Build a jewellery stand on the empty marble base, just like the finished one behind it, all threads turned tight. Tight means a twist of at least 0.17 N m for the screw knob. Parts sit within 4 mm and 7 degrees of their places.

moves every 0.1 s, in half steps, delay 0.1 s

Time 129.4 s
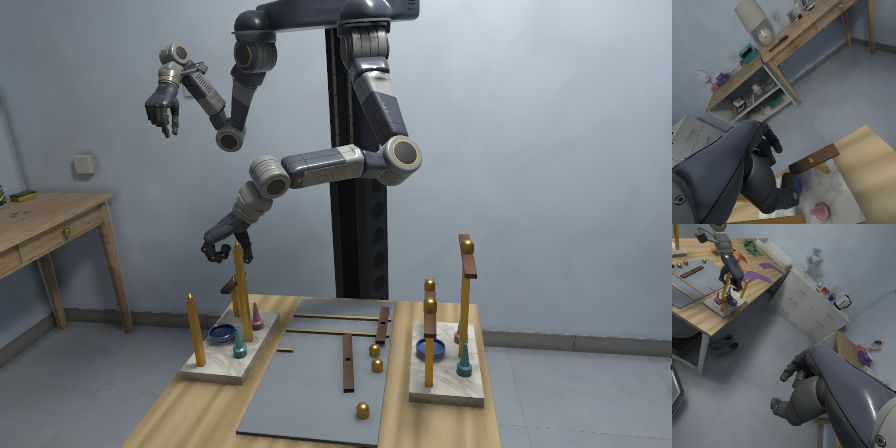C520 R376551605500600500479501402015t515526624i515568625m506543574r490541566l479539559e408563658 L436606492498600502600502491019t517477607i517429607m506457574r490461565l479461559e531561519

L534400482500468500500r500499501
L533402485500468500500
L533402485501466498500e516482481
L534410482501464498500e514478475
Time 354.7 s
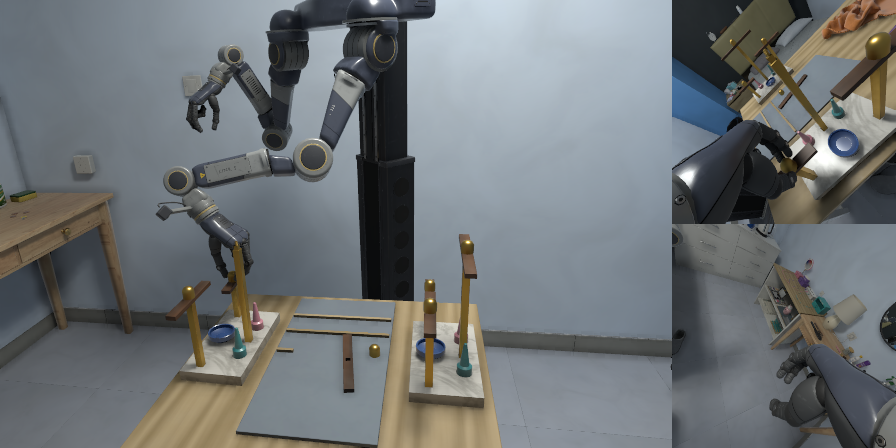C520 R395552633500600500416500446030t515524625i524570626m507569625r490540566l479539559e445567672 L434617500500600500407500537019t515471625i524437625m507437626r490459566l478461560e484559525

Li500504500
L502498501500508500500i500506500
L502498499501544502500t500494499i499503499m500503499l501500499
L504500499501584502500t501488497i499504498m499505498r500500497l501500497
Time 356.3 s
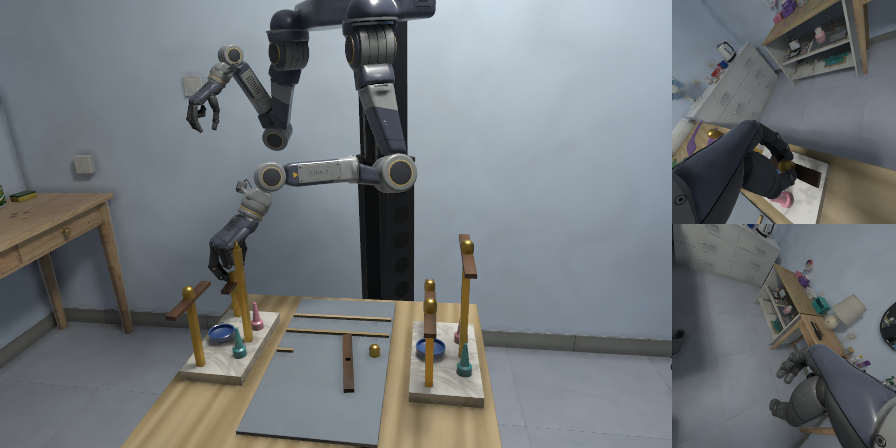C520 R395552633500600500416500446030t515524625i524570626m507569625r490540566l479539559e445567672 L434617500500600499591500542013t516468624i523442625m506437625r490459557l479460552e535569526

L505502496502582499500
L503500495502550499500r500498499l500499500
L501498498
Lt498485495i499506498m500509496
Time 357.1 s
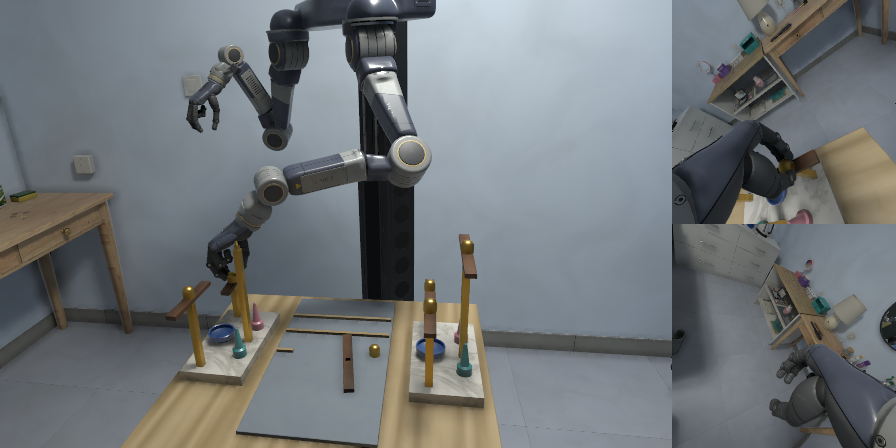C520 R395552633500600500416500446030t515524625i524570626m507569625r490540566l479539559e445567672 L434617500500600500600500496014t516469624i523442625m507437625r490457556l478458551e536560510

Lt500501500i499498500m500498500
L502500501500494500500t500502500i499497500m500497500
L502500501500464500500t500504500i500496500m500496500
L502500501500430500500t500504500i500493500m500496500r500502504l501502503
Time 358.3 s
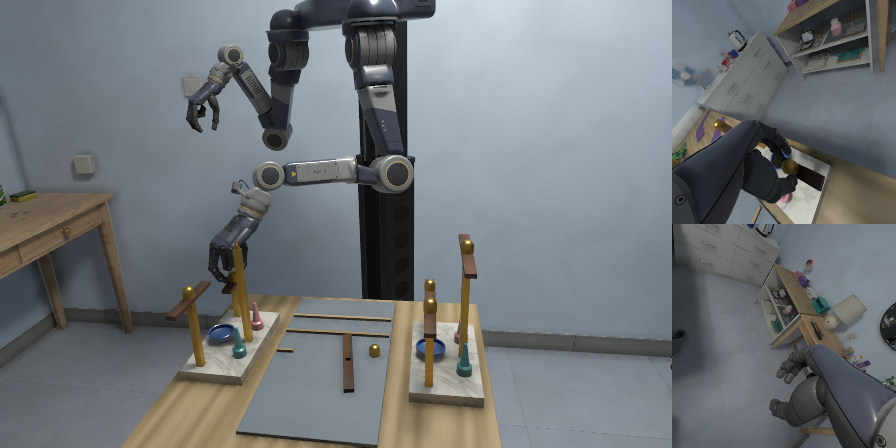C520 R394552633500600500416500446030t515524625i524570626m507569625r490540566l479539559e445567672 L434617499500600500575500567028t515475624i524432625m507432625r490459564l478460557e530573538

Lr500501501
Lr500501501l501501502
hold
Ll501501501
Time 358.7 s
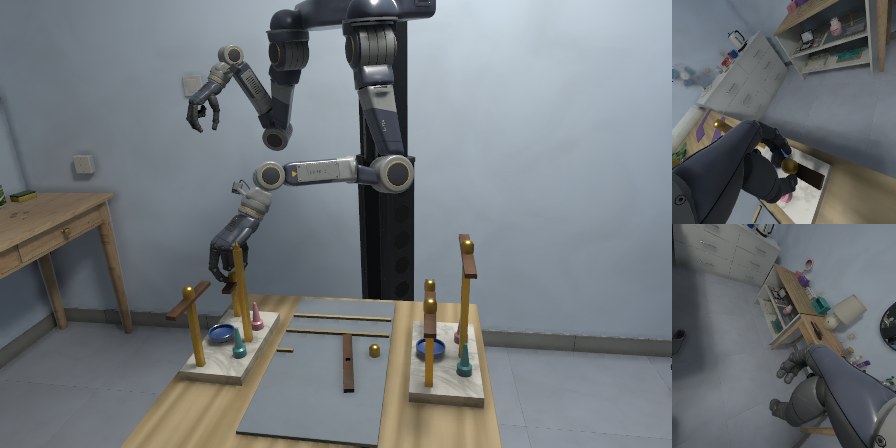C520 R395552633500600500416500446030t515524625i524570626m507569625r490540566l479539559e445567672 L434617500500600500575501566028t515475624i524432625m507432625r490460566l478460559e530573539

Lt500496500i500503500m500505500
hold
Lt500496500i500504500m500505500
Lt500497500i500504500m500505500
L501498502t500497500m500505500
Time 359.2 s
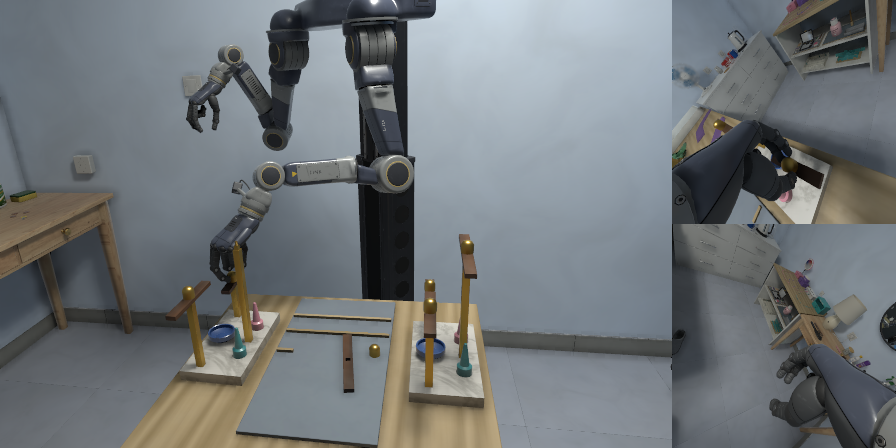C520 R395552633500600500416500446030t515524625i524570626m507569625r490540566l479539559e445567672 L434617500500600500575500566020t515471624i524435625m507437625r490460566l479461560e530573538

Lt500502500i500504500m499500500
L502500501i500504500
Li499502500
Lt501487497i499503499m500506498r500500499l500500499
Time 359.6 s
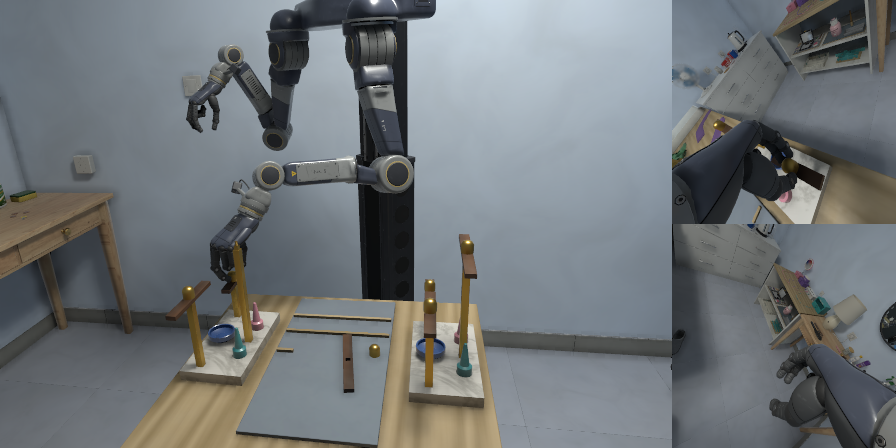C520 R395552633500600500416500446030t515524625i524570626m507569625r490540566l479539559e445567672 L434617500500600500575500566020t515473624i524439625m506438625r490460566l479461560e530573539

Lt502479495i499505498m500510497r500500497l500500497
L502500501500510500500t502485496i499504498m500507497l501500497
L501500502502544499500t501485495i498507497m500508496r500500497e525482441
L502500499500578500500t501481493i498510496m500511495r500500497l501499497
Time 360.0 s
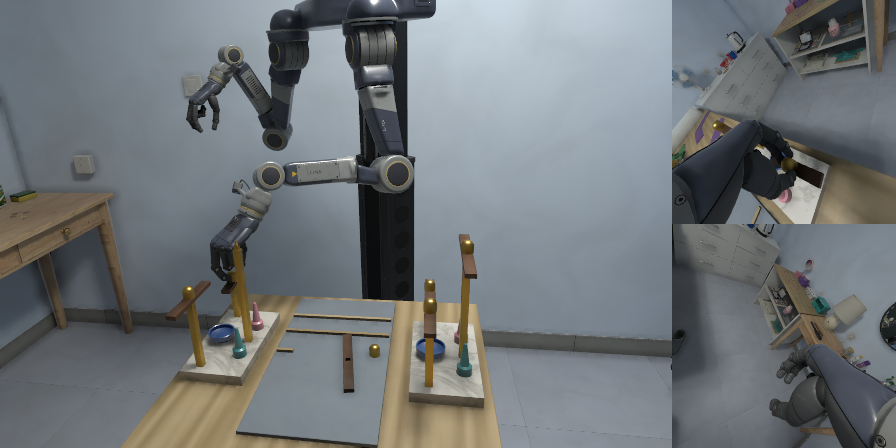C520 R395552633500600500416500446030t515524625i524570626m507569625r490540566l479539559e445567672 L434617500500600500577500564015t515469624i524438625m506440625r490460564l479461557e530573538

L504500499500590500500t500479493i498511497r500500497
L504500499502588499500t500476491i498513496m499512495r500500497l500500498
L502498499502562501500t500473489i498514495m499513494r500500497l500500498
L500498500501526502500t498473489l500500498
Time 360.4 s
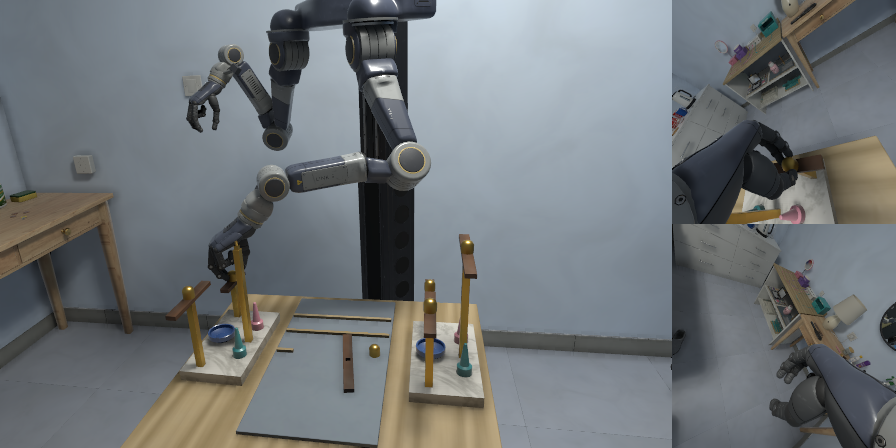C520 R395552633500600500416500446030t515524625i524570626m507569625r490540566l479539559e445567672 L434617500501600500600499507014t518469624i523438625m506441625r491460560l479460554e536562513

L501498504i498515494r500499498l500499498
Lt496474489
hold
Lt495474490r499499499l500499499
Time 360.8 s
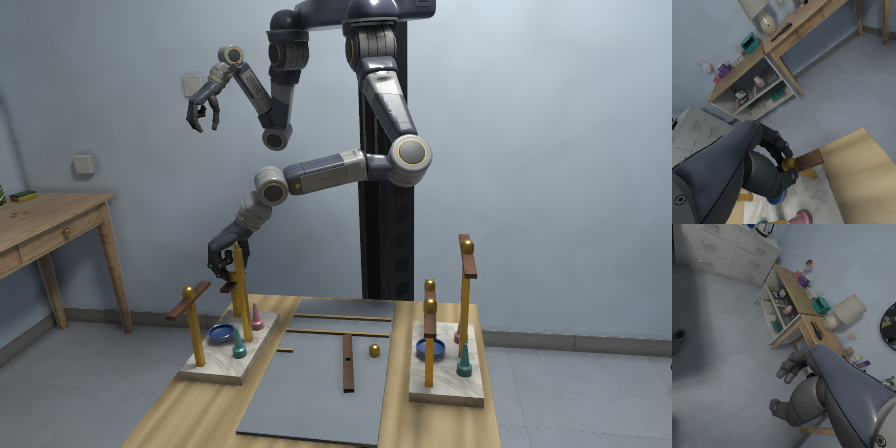C520 R395552633500600500416500446030t515524625i524570626m507569625r490540566l479539559e445567672 L434617500500600500600500496014t519468624i523438625m505442624r491459558l479459552e536559509

hold
L499498504
Lr500499499
L501498504
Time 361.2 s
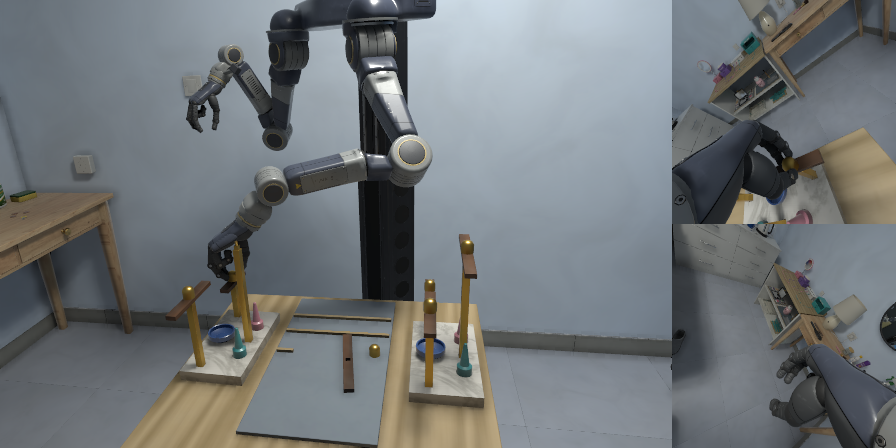C520 R395552633500600500416500446030t515524625i524570626m507569625r490540566l479539559e445567672 L434617500500600500600500496014t518468624i523438625m505442624r490459557l478458551e536559509

Lt494474489m500511495r500498499
hold
Lt496482494i499510497m500508497r500499500
Lt500496499i500502499m500502499r500501500
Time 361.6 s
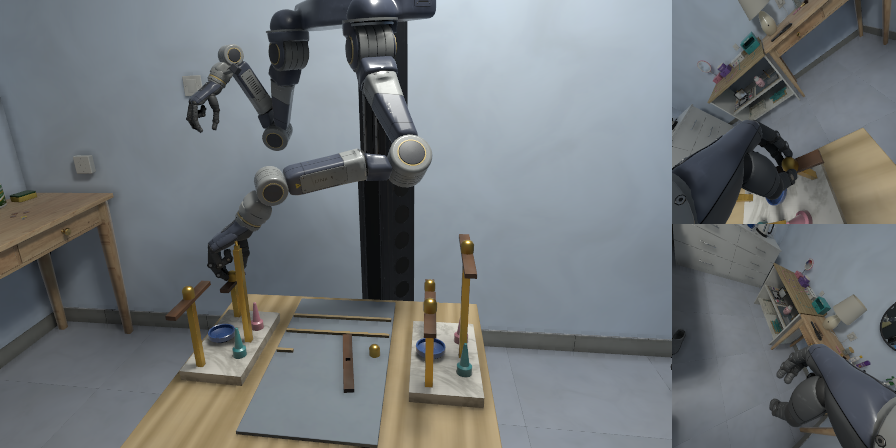C520 R395552633500600500416500446030t515524625i524570626m507569625r490540566l479539559e445567672 L434617500500600500600500496014t517468624i523438625m505441625r490457556l478458551e536559509

Lt501501500i500499500m500499500
Lt501502500i500498500m500498500r500501500
L502500501500490500500t500503500i500497500m500497500
L502500501500456500500t499504500i500495500m500493500r500500501l500500501
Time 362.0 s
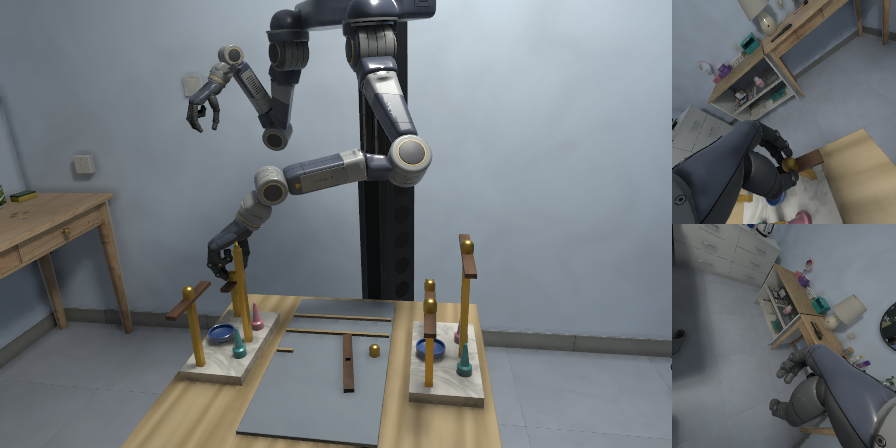C520 R395552633500600500416500446030t515524625i524570626m507569625r490540566l479539559e445567672 L434617500500600500600500496018t519471624i524436625m505440625r490458556l478458551e536559509

L502500501500426500500t498504500m501492500r500501504l500501504
L500496500500412500500t497502500i500499500m501495500r500501503l500501503
L500496500498408501500r500501506l501502505
L504498499498436499500l500500503
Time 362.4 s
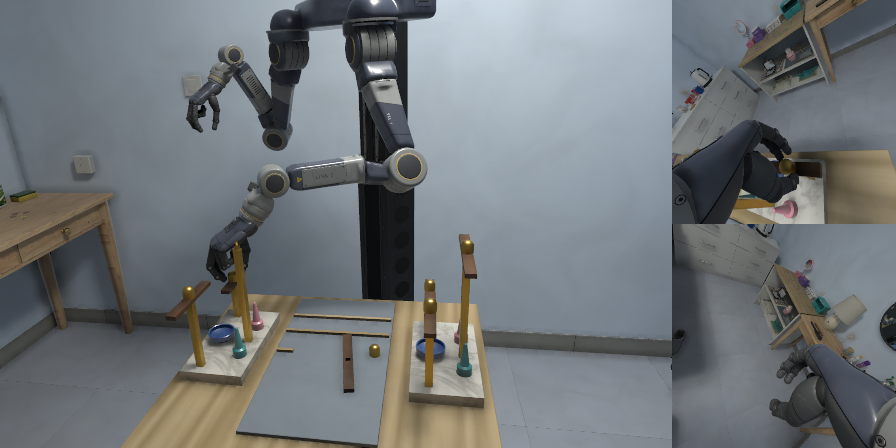C520 R395552633500600500416500446030t515524625i524570626m507569625r490540566l479539559e445567672 L434617501500600501587500550028t516475624i524432625m506432625r490459560l478460554e532572534

L504500499498474499500t499500500i500499500r500500504l500500503
Li500499500l500500502
Lr500500502
hold
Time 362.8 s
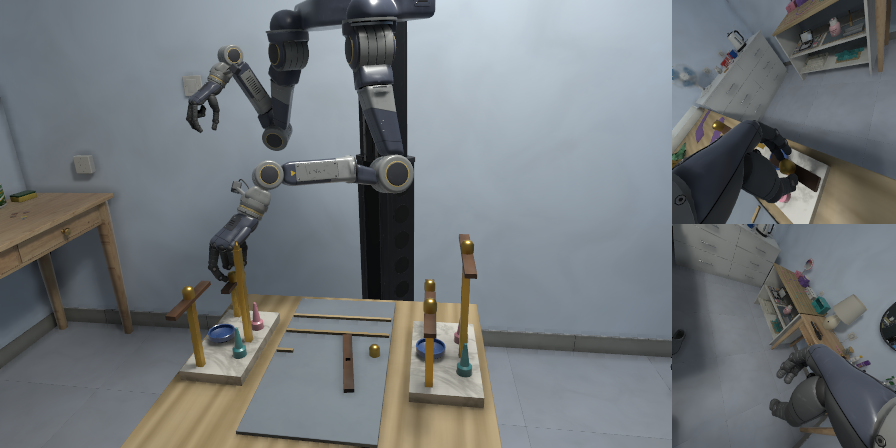C520 R394552633500600500416500446030t515524625i524570626m507569625r490540566l479539559e445567672 L434617501500600500575500566028t515475624i524432625m506432625r490459564l478460558e530573538

Ll500500501
Lr500500501
Ll501501501
Lt500498500i500502500m500502500
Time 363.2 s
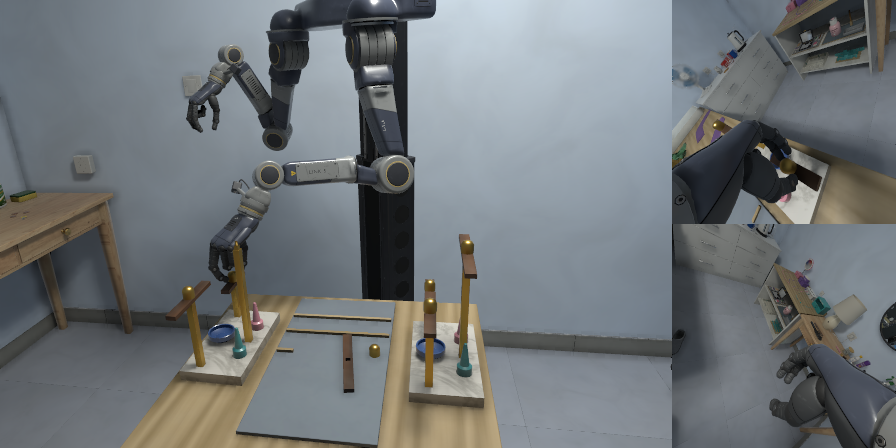C520 R395552633500600500416500446030t515524625i524570626m507569625r490540566l479539559e445567672 L434617500500600500575500566028t515475624i524431625m506432625r490460566l478460559e530573538

Lt500496500i500504500m500505500
Lt500496500i500504500
Lt500496500i500504500m500505500
Lt500496500i500504500m500505500
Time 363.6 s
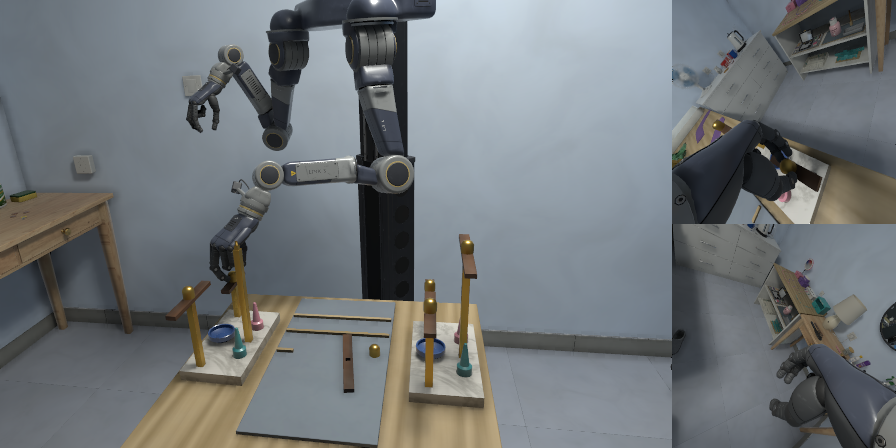C520 R395552633500600500416500446030t515524625i524570626m507569625r490540566l479539559e445567672 L434617500500600500575500566021t515471624i524435625m506436625r490460566l479461560e530573537

L504500499t500501500i500504500m500499500
Li500505500m500499500
Li500505500
Li500505500
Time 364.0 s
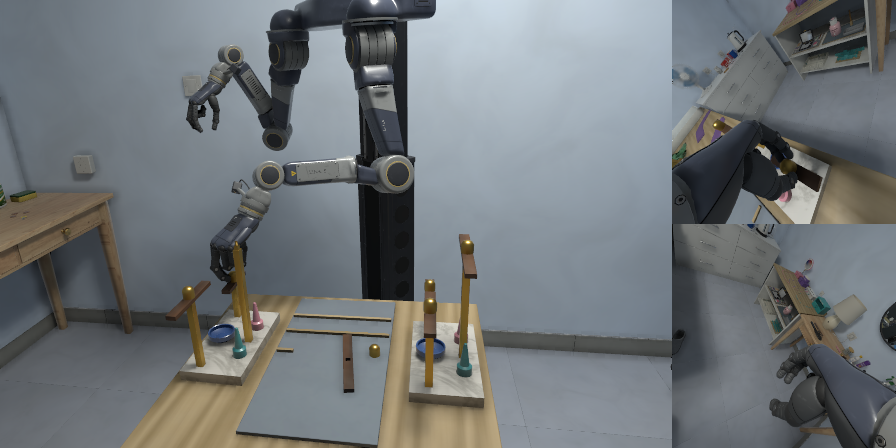C520 R395552633500600500416500446030t515524625i524570626m507569625r490540566l479539559e445567672 L434617500500600500575500566019t515472624i524440625m506436626r490460566l479461560e530573538

Lt500496499i499501499m500502499
L502498499500502500500t501488497i499504498m500506497r500500498l500499498
L502498499500532500500t501485496i499505498m500507497r500500497l500500497e518486460
L502498499500572500500t501484495i499507497m500508497l501500497
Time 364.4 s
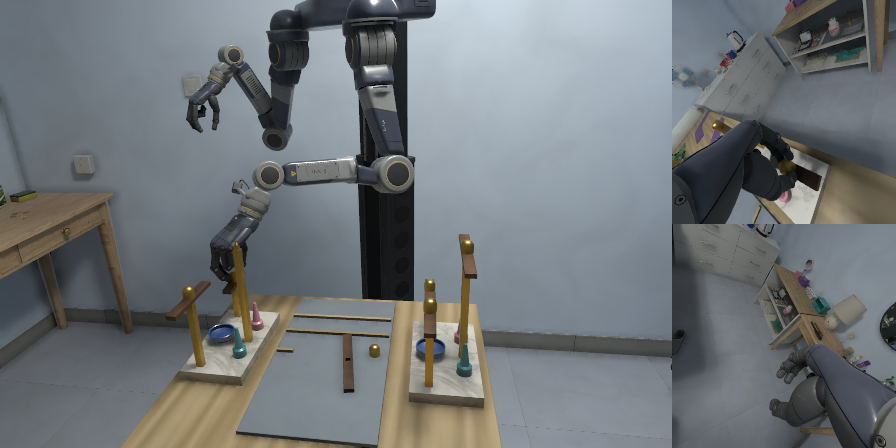C520 R394552633500600500416500446030t515524625i524570626m507569625r490540566l479539559e445567672 L434617500500600500581500558015t516470624i524442625m506438625r490460564l479461558e532572534

L504500499502590499500t501482494i498509496m499509496r500500497l501500497
L504500499502590499500t499480493i498510496m499510496r500500497
L504498499501572502500t497477492i498511496m500512495l500500498
L501496498501536502500t496476491i498511496m500513494r500500497l500500498
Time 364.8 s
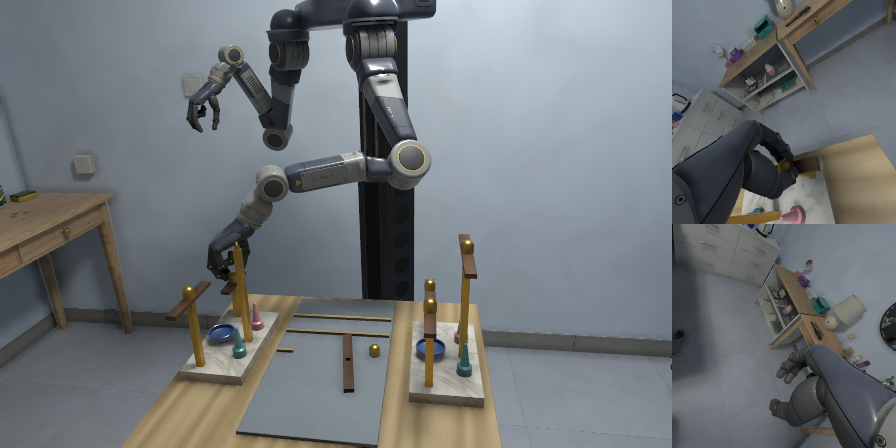C520 R395552632500600500416500446030t515524625i524570626m507569625r490540566l479539559e445567672 L434617500501600500600499500007t520465623i523447623m506438625r491460561l479461555e536559510

L501496502501510502500t496479491i498507497m500515493l500500498
Lt495481493i499505499m499516493r500499497l500499498
Lt495479491i499504499m500518492l500499498
L501498498t495484494i499503499m500515493r499499498
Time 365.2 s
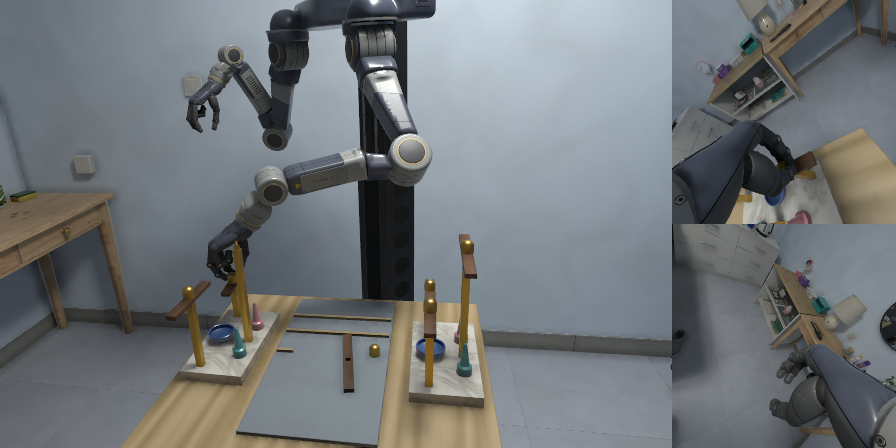C520 R395552633500600500416500446030t515524625i524570626m507569625r490540566l479539559e445567672 L434617501500600500600500495003t519463622i522451622m505438625r491459558l479460553e537558509

Lt497492497i499502499m500508497r500500499
Lt500499500i500500499m499501500r500500501l500501501
Lt501501500i501498500m499498500
Lt500502499i501496500m499497499r500500501
L502500499500482500500t499503499i500496500m499496499
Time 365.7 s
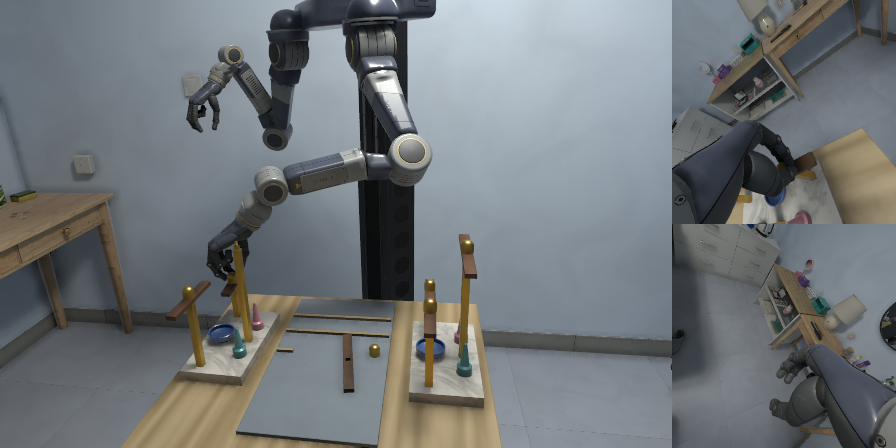C520 R395552633500600500416500446030t515524625i524570626m507569625r490540566l479539559e445567672 L434617500500600500600500495006t519464623i522451622m506437626r491459558l479460552e536558508

L502500501500448500500t498507501i501489502m499494500r500501502l500500501
L502498501500422500500t496509502i501485503m500496501l500500502
L501498502500412500500i501484503m501499501l500499504
L501498502498414501500i500492502m501501500r500500502l500500503
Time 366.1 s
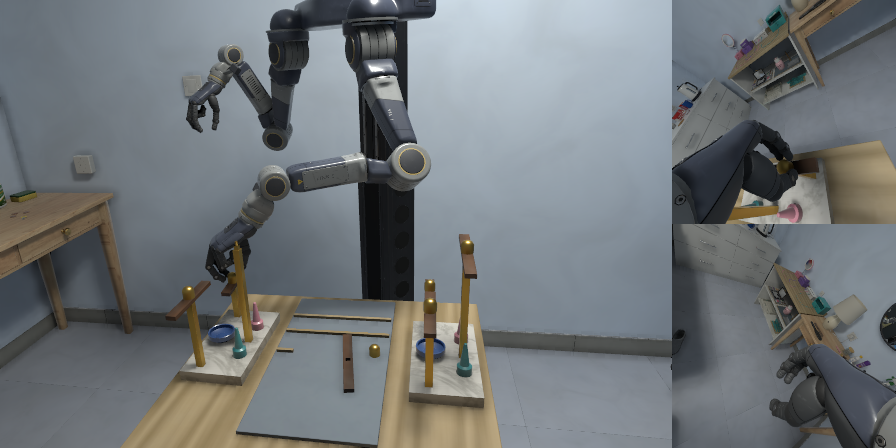C520 R395552633500600500416500446030t515524625i524570626m507569625r490540566l479539559e445567672 L434617500500600501596500530021t518471624i523439624m505431625r491460560l478461554e536566521

L502498501498444499500t499501500i500498500l500500503
L502500501499480498500i500501500r500500502
Lt499500500r500500502l501500502
L504500499500500500500
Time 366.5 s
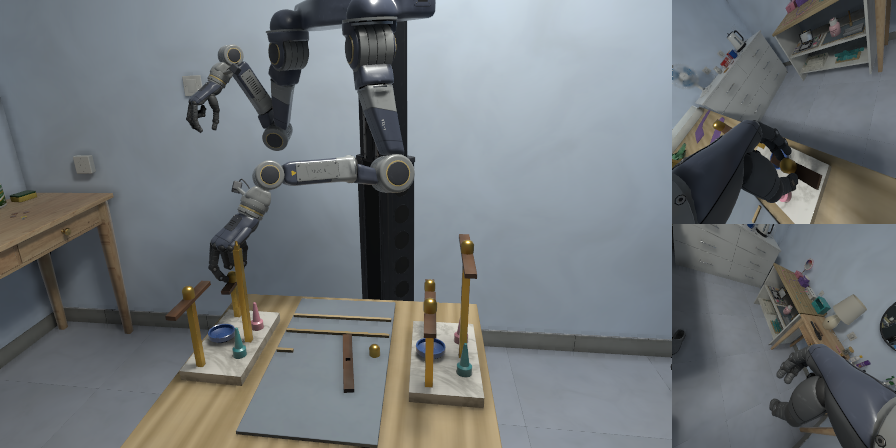C520 R394552633500600500416500446030t515524625i524570626m507569625r490540566l479539559e445567672 L434617500500600500575500566027t516474624i524432625m506432625r491460562l478460558e530573537

Lr500500502
Lr500500502l500500501
hold
Lr499500502
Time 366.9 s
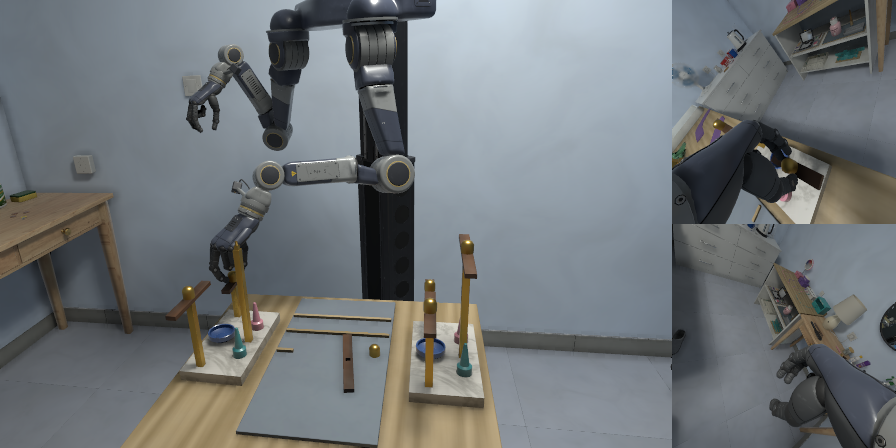C520 R395552633500600500416500446030t515524625i524570626m507569625r490540566l479539559e445567672 L434617500500600500575500566027t515474624i524432625m506432625r491460565l479461559e530573537

Lt500497500i500503500m500503500
L502500499t500496500i500505500m500505500
Lt500496500i500505500m500505500
Lt500496500i500505500m500505500
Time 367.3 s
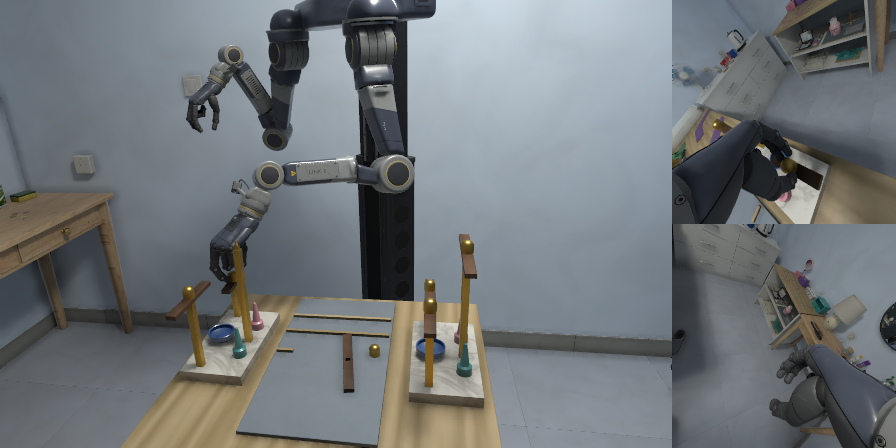C520 R395552633500600500416500446030t515524625i524570626m507569625r490540566l479539559e445567672 L434617500500600500575500566021t515471624i524436625m506436625r490460566l479461560e530573537

Lt500499500i500505500m500505500
Lt500501500i500506500m500500499
Lt501490498i499504499m500504498r500499499l500500499
Lt502478493i498507497m500509496r500500497l500500498
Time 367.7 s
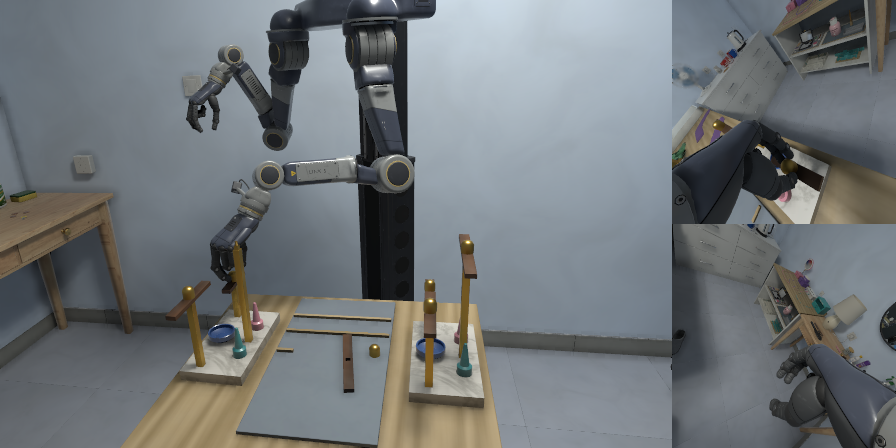C520 R395552633500600500416500446030t515524625i524570626m507569625r490540566l479539559e445567672 L434617500500600500575500566017t515472625i524440626m506438625r490460566l478460559e530573537

L502500501t502475491i498508496m499511496l501500497
Lt502479493m499510496r500500497
L502500501500504500500t501481493i499510496r500500497l501499498
L502498501500536500500r500500497l501500498e522486452
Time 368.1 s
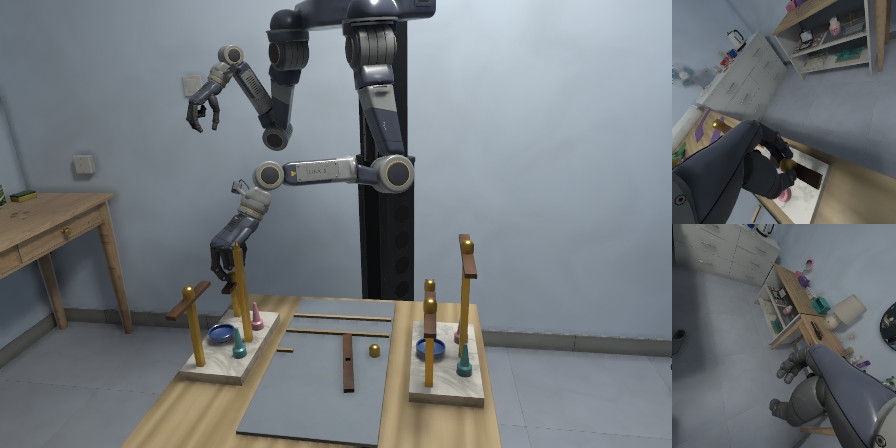C520 R395552633500600500416500446030t515524625i524570626m507569625r490540566l479539559e445567672 L434617500500600500576500565015t516469624i524440625m506438625r490460562l479460556e530573537

L502500499500574500500r500500497l500500498
L504500499500590500500t501478492i498510497m500512495r500499497l500500498
L504500501502588499500t499475491i497512496m500512495l500500498
L502500499502568501500t497474489i497514495m500512494r500499498l500499498
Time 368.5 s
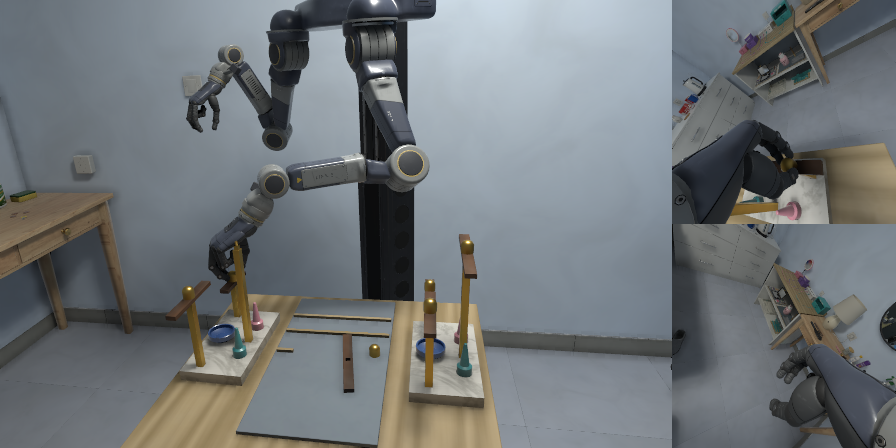C520 R395552633500600500416500446030t515524625i524570626m507569625r490540566l479539559e445567672 L434617500501600499598499519013t521468624i524439625m505440625r490460559l479460554e536566520

L500498500501534502500t494475489i497515494r500499498l500499498
Lt492475490
Lt491476490r500499499l500499499
hold
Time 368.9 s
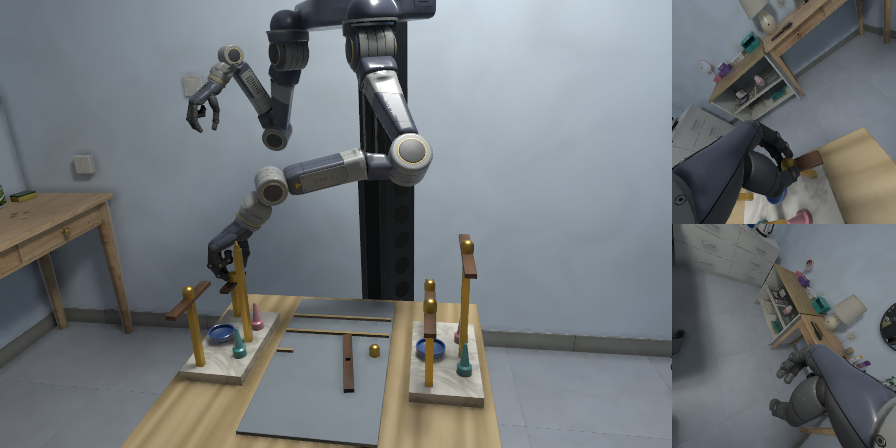C520 R395552633500600500416500446030t515524625i524570626m507569625r490540566l479539559e445567672 L434617500500600499600500496012t523467624i523439625m505441624r490459557l478459552e537558508

Lt495486495i499509497m501506497
Lt500499500i500501500m500501500l500501500
L501498504500502500500t500501500i500499500m500499500r500501500
Lt499502500i500497500m500497500
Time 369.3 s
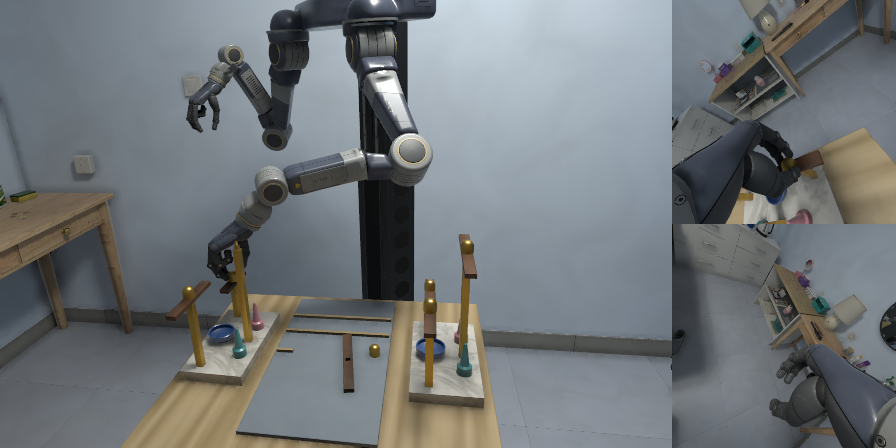C520 R395552633500600500416500446030t515524625i524570626m507569625r490540566l479539559e445567672 L434617500500600500600500496015t524469624i524438626m505441625r490458557l478459551e537558508

Lt499503500i500496500m500496500
Lt497506500i500493500m500492500r500500502l501500501
L502500499t494507500i500495500m501492500r500502503l501500503
Lt494504501r500501505l501501503
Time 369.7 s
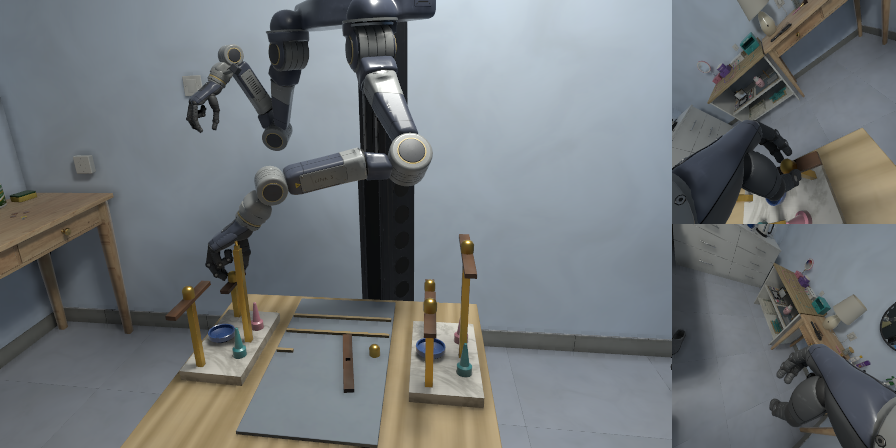C520 R395552633500600500416500446030t515524625i524570626m507569625r490540566l479539559e445567672 L434617500500600500600500496025t522473624i524432626m505434625r490459558l478459552e537558508

Lt495502501l500501506
Lt497500500r500500503l500501504
Lr500500502l500501504
Lr500500502l500500502
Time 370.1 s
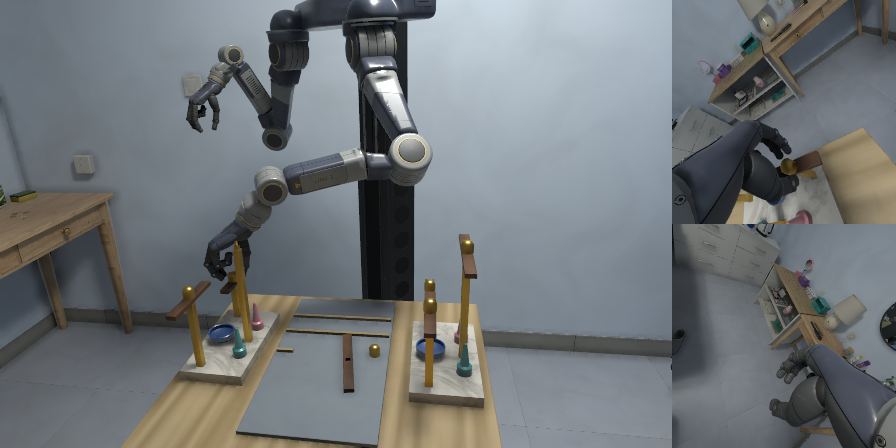C520 R395552633500600500416500446030t515524625i524570626m507569625r490540566l479539559e445567672 L434617500500600500600500496031t516476624i524430626m506430625r490461563l478461558e536558507

Lr500500502l501500501
L502494501t499502500i500498500m500499501
L502482501r500499502
L502472499
L500470500
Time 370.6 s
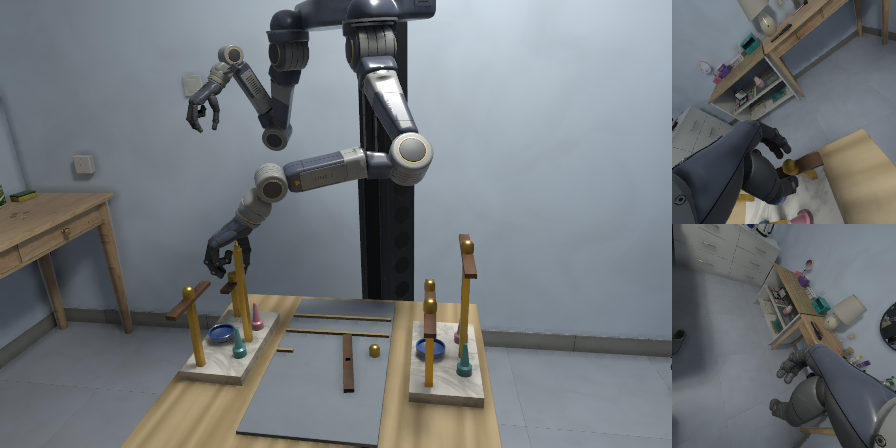C520 R395552633500600500416500446030t515524625i524570626m507569625r490540566l479539559e445567672 L434615500500600500600500496034t515477624i524429626m506429626r490460566l479461559e537558507

L501476502
hold
hold
hold
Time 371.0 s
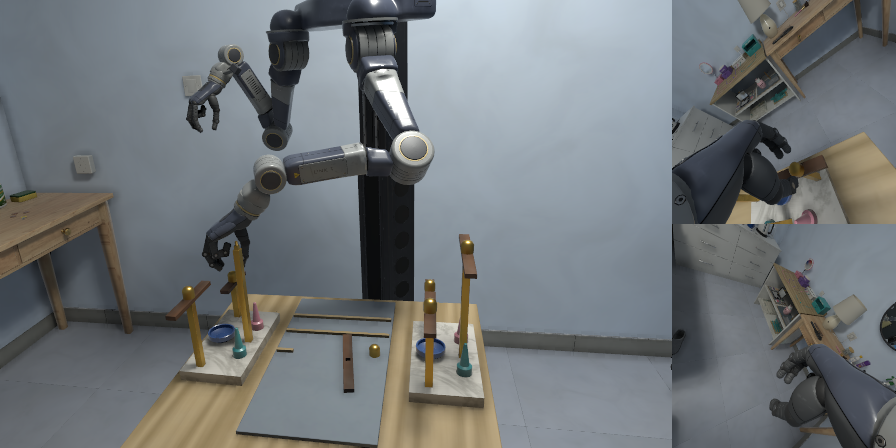C520 R395552633500600500416500446030t515524625i524570626m507569625r490540566l479539559e445567672 L434611500500600500600500496034t515478624i524429626m506429626r490460566l479461559e537557506

Lt500501500i500499500m500500499
Lt500507502i499491502m500506497
Lt500519502i496479502m499519480
Lt500528500i495472499m500526462
Lt500526497i494477496m501518457
Li495487496
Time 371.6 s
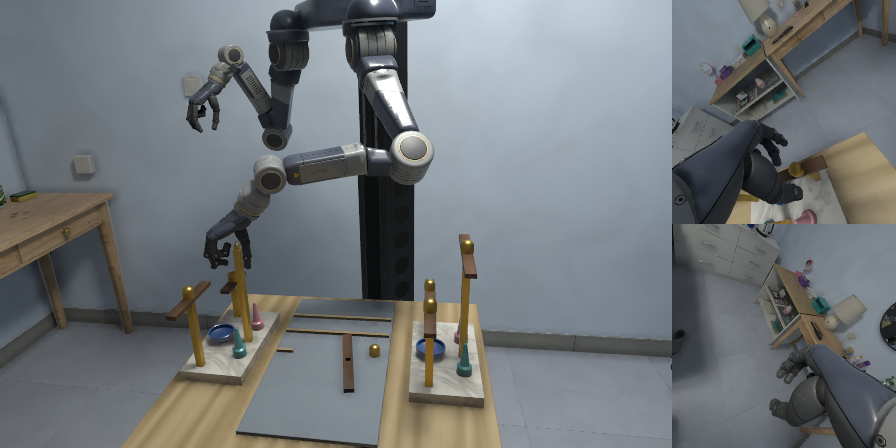C520 R395552633500600500416500446030t515524625i524570626m507569625r490540566l479539559e445567672 L434611500500600500600500496058t515501626i519402627m505454595r490460566l479461559e537557506

hold
Lm500500496
hold
Lt500493501i499507501
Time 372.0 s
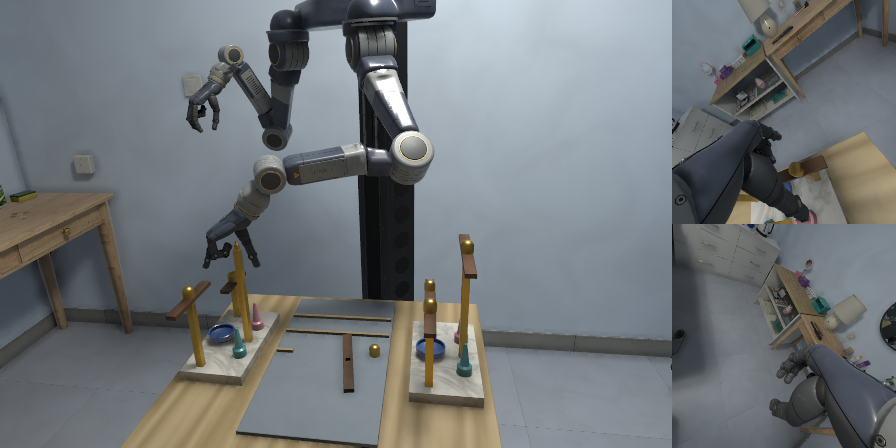C520 R395552633500600500416500446030t515524625i524570626m507569625r490540566l479539559e445567672 L434611500500600500600500496071t515512623i515395624m506456575r490460566l479461559e537557506

L502498501496498501500t501489501i500512501
L503498503488494501500t500486501i500512501
L502500506479488500500t500488500i500507499
L502500506473484499500t500488500i500509499
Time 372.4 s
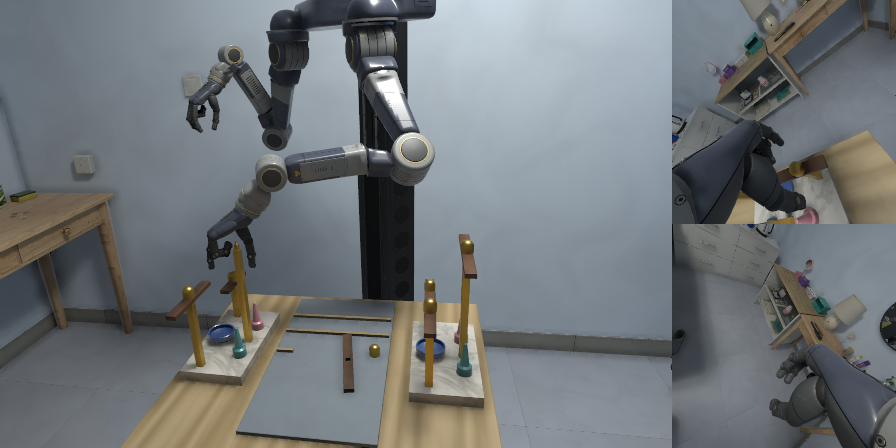C520 R395552633500600500416500446030t515524625i524570626m507569625r490540566l479539559e445567672 L434611500500600493600500499051t515499624i515409626m506456574r490460566l479461559e538558508

L500500506470484498500t500487500i500510500
L500498506468484498500t500488500i500511500
L500500506468484496500t500489500i500512500e485526542
L501500504467482495500t500491500i500511500
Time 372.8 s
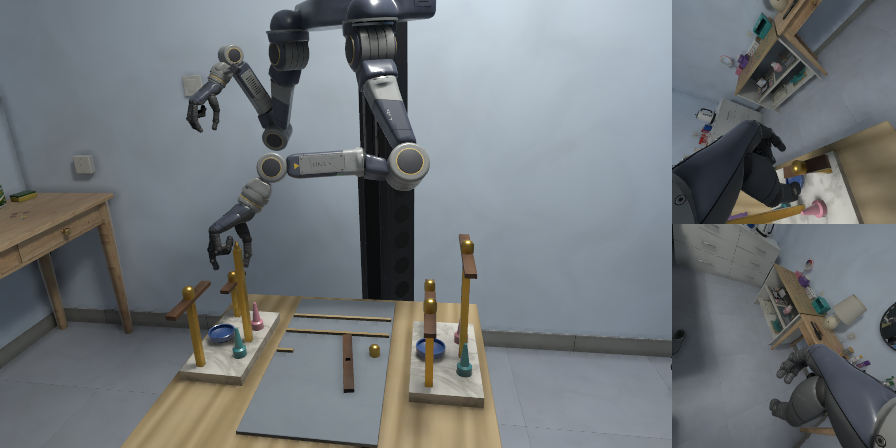C520 R395552633500600500416500446030t515524625i524570626m507569625r490540566l479539559e445567672 L434611501504595469599500513027t515482624i515423626m506456574r490460566l479461559e536565519

L499500504467482495500t500499500i500504500
L499500504469484494500t500501500i500502500
L499502504469484492500t500499500i500503500
L499500502468484490500t501493499i501509499m500500499r500500498l500500499
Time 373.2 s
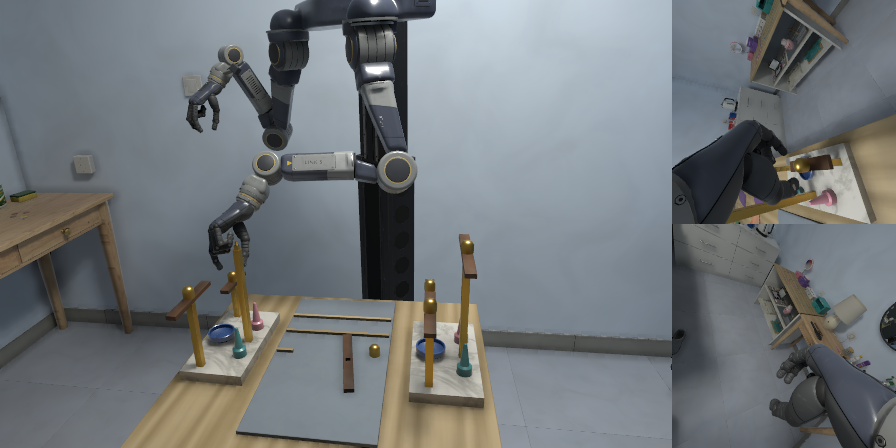C520 R395552633500600500416500446030t515524625i524570626m507569625r490540566l479539559e445567672 L434611501513586451597500525023t515480625i515428626m506456574r490460566l479461559e532569526

L499502502468482490500t500499500i500502500m500500501r499500500l500500501
L501502502468482490500t500499500i500498500m500500501l500500501
L501502504470484488500i499496500r500500501
L499502502472484487500
